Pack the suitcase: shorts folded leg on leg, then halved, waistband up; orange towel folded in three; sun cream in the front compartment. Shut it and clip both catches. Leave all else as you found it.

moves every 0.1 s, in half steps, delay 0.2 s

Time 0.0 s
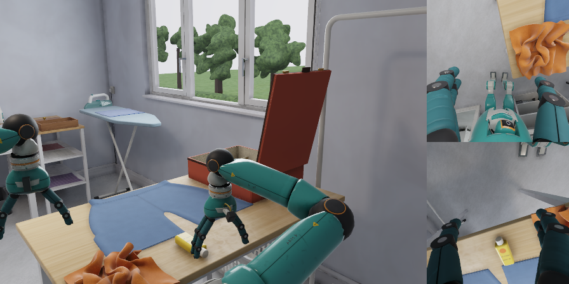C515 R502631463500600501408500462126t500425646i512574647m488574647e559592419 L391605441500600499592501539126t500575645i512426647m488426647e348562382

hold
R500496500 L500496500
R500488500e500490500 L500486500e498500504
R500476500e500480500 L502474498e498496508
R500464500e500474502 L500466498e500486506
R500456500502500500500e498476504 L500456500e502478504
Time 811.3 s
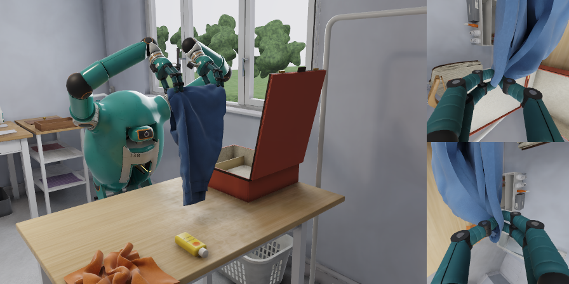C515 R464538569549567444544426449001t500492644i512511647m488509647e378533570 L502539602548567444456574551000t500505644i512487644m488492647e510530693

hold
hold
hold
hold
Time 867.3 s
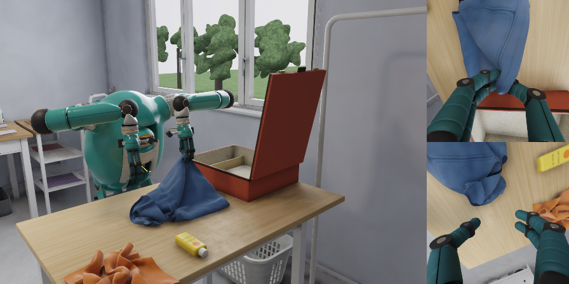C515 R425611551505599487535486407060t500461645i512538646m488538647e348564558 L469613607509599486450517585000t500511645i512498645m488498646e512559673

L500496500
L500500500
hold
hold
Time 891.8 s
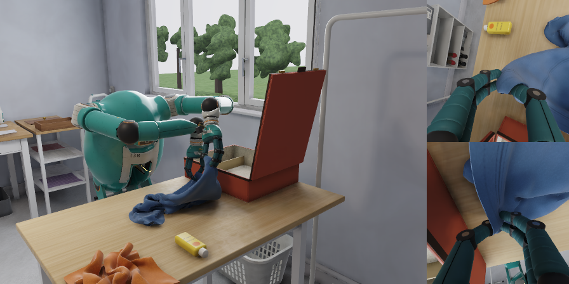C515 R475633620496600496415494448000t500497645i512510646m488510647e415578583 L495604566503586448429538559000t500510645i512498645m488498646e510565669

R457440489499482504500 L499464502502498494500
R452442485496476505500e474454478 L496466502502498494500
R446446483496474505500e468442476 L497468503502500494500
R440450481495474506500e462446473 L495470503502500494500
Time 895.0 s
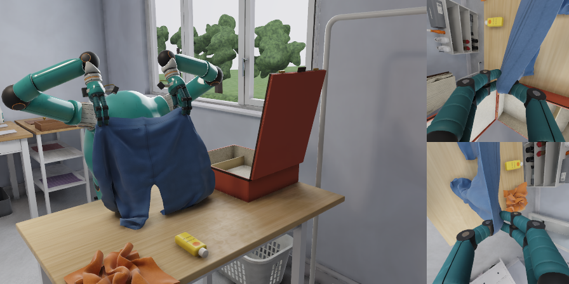C515 R400562551528587460549451427000t500497645i512510646m488509647e317544573 L467561593533585459444552564000t500510645i512498645m488498646e498531669

R506494471493484496500 L480498520501500498500
R506494481494488498500 L487496515
R503496490 L494498508
hold
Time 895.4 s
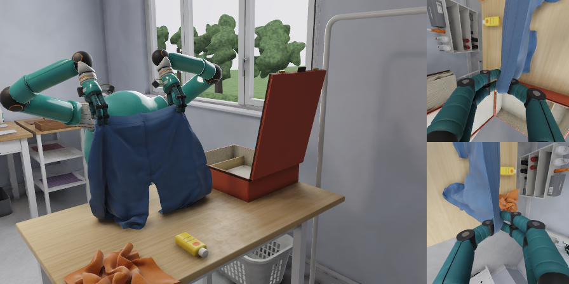C515 R401561545534585460555447435000t500497645i512510646m488509647e315545573 L463561597534585460444553564000t500510645i512498645m488498646e497530670

hold
hold
hold
hold
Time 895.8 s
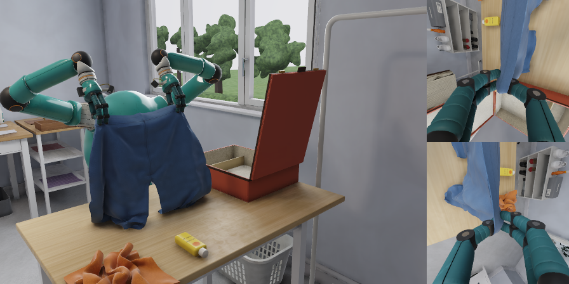C515 R402561545534585459555447435000t500497645i512510646m488509647e315545573 L463561597534585460444553564000t500510645i512498645m488498646e497530670

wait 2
R500498500 L499496502
R497484503e499494502 L497484503498500499500e496486505
R496462505498498499500e500484500 L495462506497500497500e491472508
R495444506497498497500e503476497 L496444507497500497500e485462511
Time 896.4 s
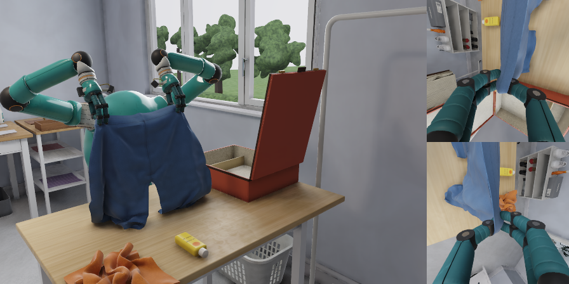C515 R401561545534585459555447435000t500497645i512510646m488509647e315544573 L463560597534585460444553564000t500510645i512498645m488498646e496529670

R495440506497500497500e504470498 L498438506e483452517
R499450502e506468502 L500448503500500497500e479452522
R501464498e509474502 L500464500e479460522
R504480495502500501500e512484502 L505482497502500501500e482472521
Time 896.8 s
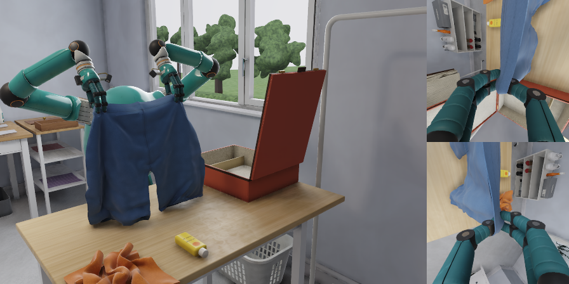C515 R400548546536583458554444437000t500497645i512510646m488510647e316538573 L462547599535584458445555563000t500510645i512498645m488498646e492518674

R506500492503500503500e512494502 L509500492503500505500e484486518
R508514491505500504500e511506496 L509514492e495502506
L507514495
hold
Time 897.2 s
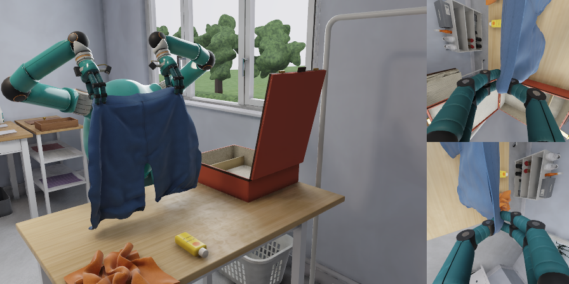C515 R401545545535585460555447436000t500497645i512510646m488510647e319536574 L463544598534585459445553564000t500510645i512498645m488498646e489514677

L499490502498500499500
hold
hold
hold
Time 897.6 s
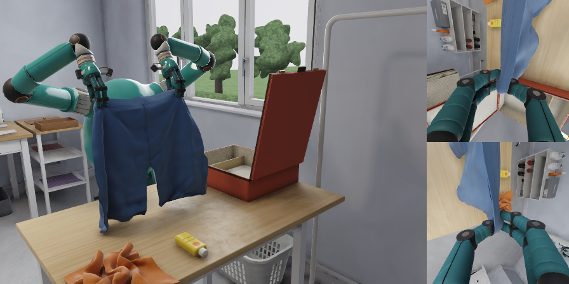C515 R402546545534585460555448435000t500497645i512510646m488510647e319537573 L463545597534585460444553564000t500510645i512498645m488498646e489515676

hold
hold
E492496
E469485
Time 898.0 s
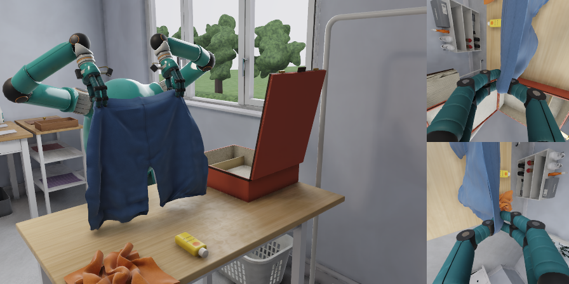C515 R402546545534585460555447435000t500497645i512510646m488510647e319537573 L463546597534585460444553564000t500510645i512498645m488498646e489515676

E442471
E425463
E432466
E456478
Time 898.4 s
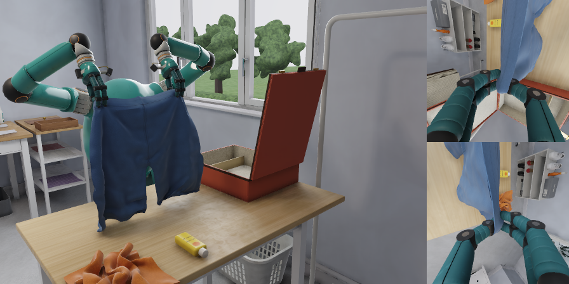C515 R402546545534585460555447435000t500497645i512510646m488510647e319537573 L463545597534585460444553564000t500510645i512498645m488498646e489515676

hold
hold
hold
hold
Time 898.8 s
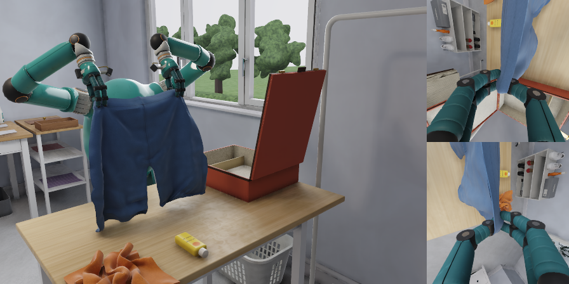C515 R402546545534585460555447435000t500497645i512510646m488510647e319537573 L463545597534585460444553564000t500510645i512498645m488498646e489515676

hold
hold
hold
hold
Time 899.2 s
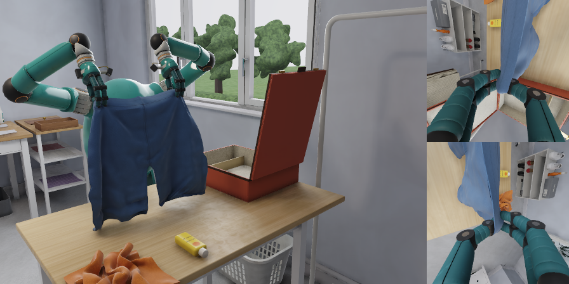C515 R402546545534585460555447435000t500497645i512510646m488510647e319537573 L463545597534585460444553564000t500510645i512498645m488498646e489515677

hold
hold
hold
hold
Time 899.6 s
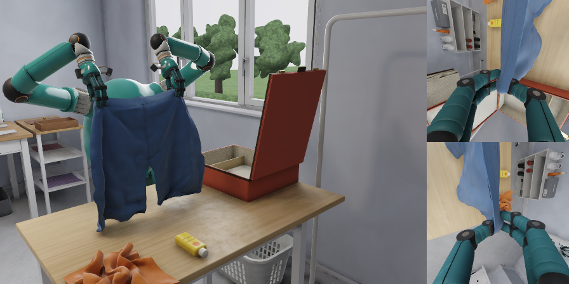C515 R402546545534585460555447435000t500497645i512510646m488510647e319537573 L463545597534585460444553564000t500510645i512498645m488498646e489515677

hold
hold
hold
hold
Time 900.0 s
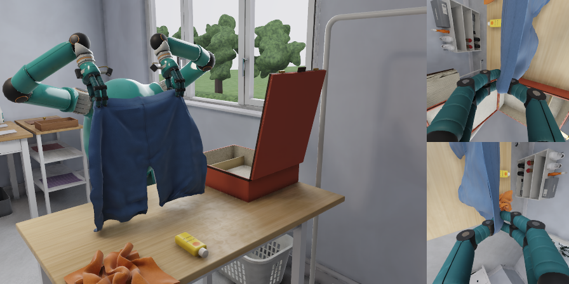C515 R402546545534585460555447435000t500497645i512510646m488510647e319537573 L463545597534585460444553564000t500510645i512498645m488498646e489515677

hold
hold
hold
hold
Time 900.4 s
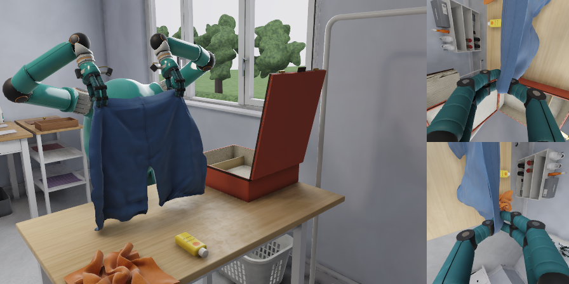C515 R402546545534585460555447435000t500497645i512510646m488510647e319537573 L463545597534585460444553564000t500510645i512498645m488498646e489515677

hold
hold
hold
hold
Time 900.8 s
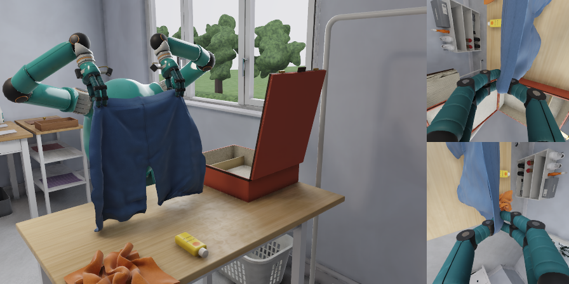C515 R402546545534585460555447435000t500497645i512510646m488510647e319537573 L463545597534585460444553564000t500510645i512498645m488498646e489515677

hold
hold
hold
hold
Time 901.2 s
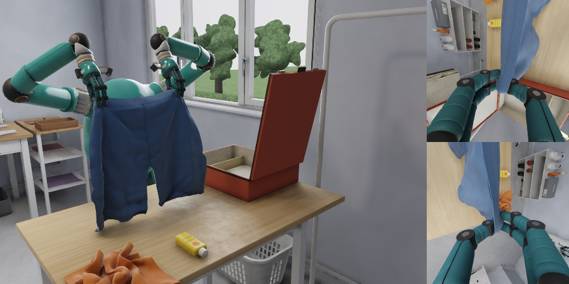C515 R402546545534585460555447435000t500497645i512510646m488510647e319537573 L463545597534585460444553564000t500510645i512498645m488498646e489515677

hold
hold
hold
hold
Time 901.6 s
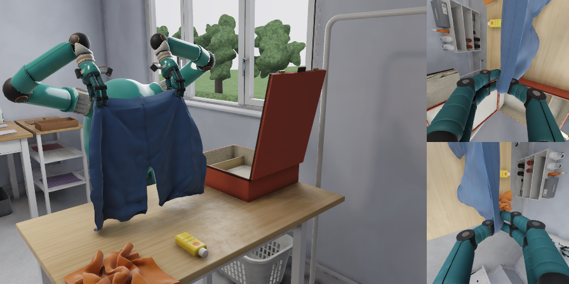C515 R402546545534585460555447435000t500497645i512510646m488510647e319537573 L463545597534585460444553564000t500510645i512498645m488498646e489515677

hold
hold
hold
hold
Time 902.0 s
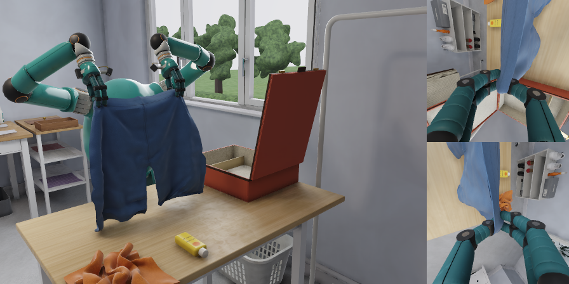C515 R402546545534585460555447435000t500497645i512510646m488510647e319537573 L463545597534585460444553564000t500510645i512498645m488498646e489515677

hold
hold
hold
hold
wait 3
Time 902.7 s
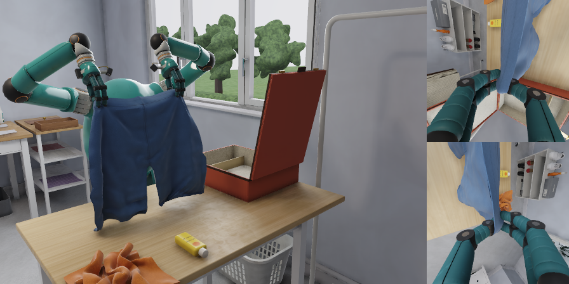C515 R402546545534585460555447435000t500497645i512510646m488510647e319537573 L463545597534585460444553564000t500510645i512498645m488498646e489515677

hold
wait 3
R497488501495500496500 L497488501497500497500
R497474503492500493500 L497474503492500493500
R495456507487500489500 L493458506487500489500
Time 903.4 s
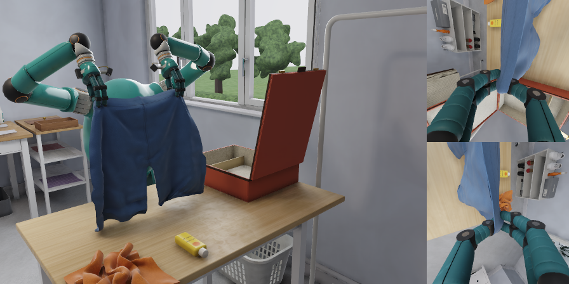C515 R402545545535585460555447436000t500497645i512510646m488510647e319536573 L463545597534585460444553564000t500510645i512498645m488498646e489515677

R497446507484500486500 L493450508484500486500
R497444507482500485500 L493446508483500483500
R497446507481500487500 L493448506485500484500
R497448507483498487500 L492452505486500486500
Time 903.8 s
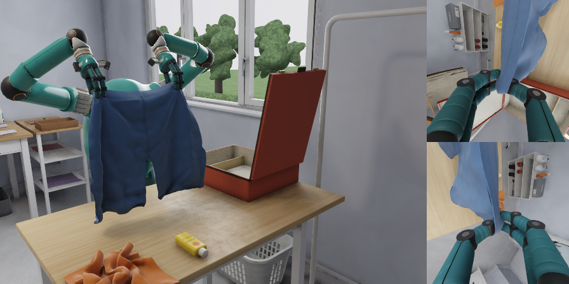C515 R401535546542577451550436441000t500497645i512510646m488510647e316534575 L462536598542577451450564558000t500510645i512498645m488498646e487509679

R498454506487498489500 L492458504485500488500
R499466504491500490500 L495468502488500491500
R499478504492500493500 L497478503494500493500
R499488502 L499488502497500497500
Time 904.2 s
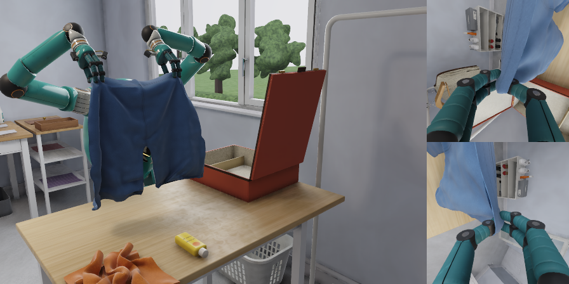C515 R401524547549566443543425450000t500497645i512510646m488510647e314532577 L460525599549566443457575550000t500510645i512498645m488498646e485505681

hold
R500500500
hold
hold
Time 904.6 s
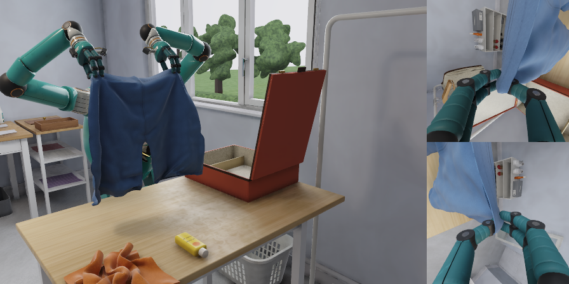C515 R401523548550564442542423451000t500497645i512510646m488510647e314532577 L460524599550564442458577549000t500510645i512498645m488498646e485504682

hold
hold
hold
E500501
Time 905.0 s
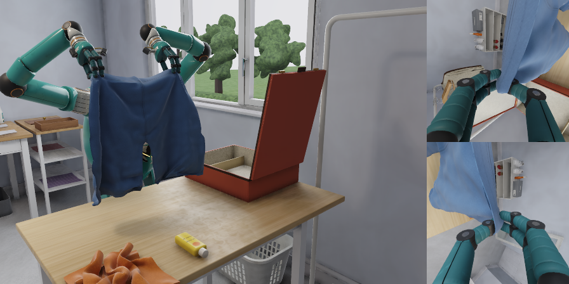C515 R401523548550564442542423451000t500497645i512510646m488510647e314532577 L460523599550564442458577549000t500510645i512498645m488498646e485504682

E496513
E488536
E481556
E480559
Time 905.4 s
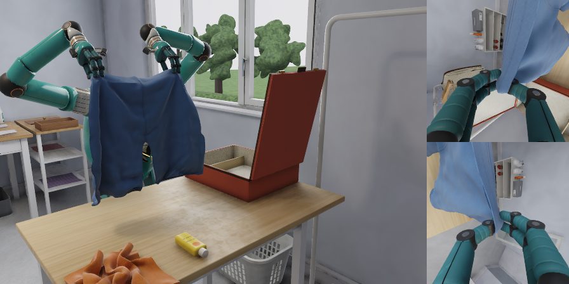C515 R401523548550564442542423451000t500497645i512510646m488510647e314532577 L460524599550564442458576549000t500510645i512498645m488498646e485504682

E487541
hold
hold
hold
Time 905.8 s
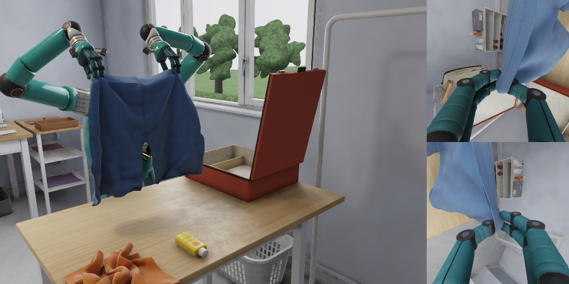C515 R401523548550564442542423451000t500497645i512510646m488510647e314532577 L460524599550564442458576549000t500510645i512498645m488498646e485504682

hold
hold
hold
hold
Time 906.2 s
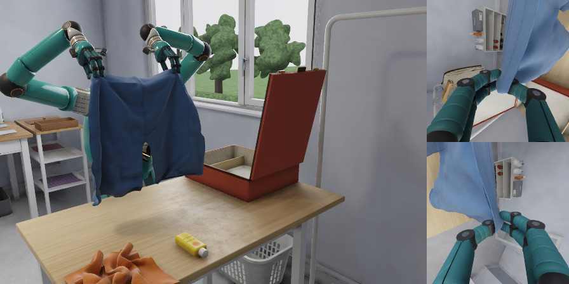C515 R401523548550564442542423451000t500497645i512510646m488510647e314532577 L460524599550564442458576549000t500510645i512498645m488498646e485504682

B499500500
B490497500
B476491500
B462487499
B454484499
B452483499
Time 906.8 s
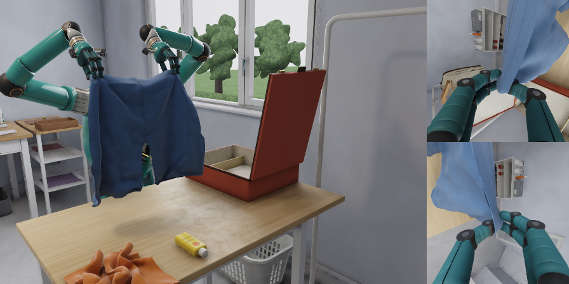C515 R393523552550565442542424451000t500497645i512510646m488510647e305532582 L453524603550565442458576549000t500510645i512498645m488498646e476505687

B458485500
L507506496500500500500 B470490500
B485495500
L512502495
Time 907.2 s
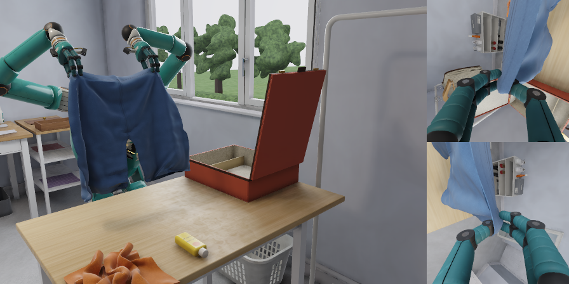C515 R374522563550564442542423451000t500497645i512510646m488510647e288532592 L433523614550564442459577549000t500510645i512498645m488498646e459505696

hold
L505500497
hold
hold
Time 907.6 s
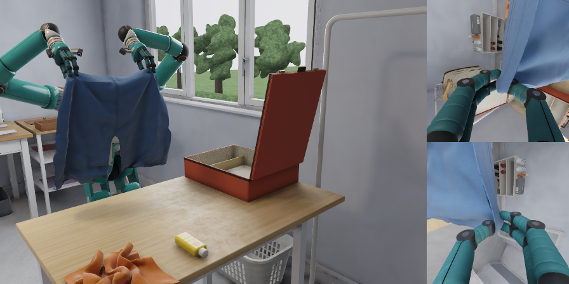C515 R375523562550564442542423451000t500497645i512510646m488510647e287532592 L435524614550564442458577549000t500510645i512498645m488498646e459505696

hold
hold
hold
hold
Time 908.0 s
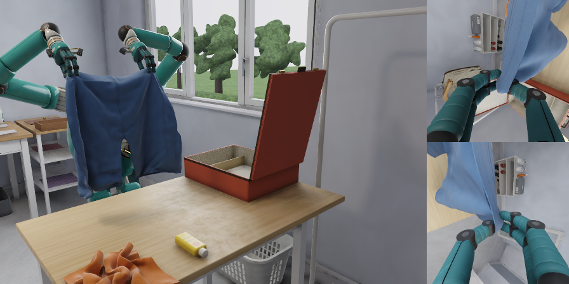C515 R374523563550564442542423451000t500497645i512510646m488510647e287532592 L434524614550564442458577549000t500510645i512498645m488498646e459505697

hold
hold
hold
E505498
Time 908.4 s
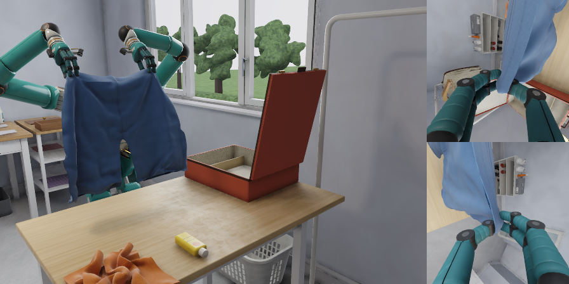C515 R374523563550564442542423451000t500497645i512510646m488510647e287532592 L434523614550564442458577549000t500510645i512498645m488498646e459504697

E524492
E547484
E560480
E551483
